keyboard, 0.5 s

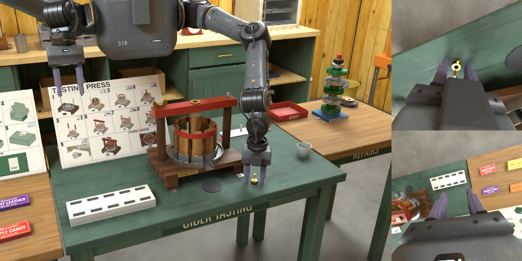R -344 368 1040, 11 94 -32, -94 -1 -35, 47. L 205 723 1151, 0 100 0, -99 0 13, 40. Base. Camera 1518, 0 42 91, 100 -1 0

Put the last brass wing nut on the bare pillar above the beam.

L> x40
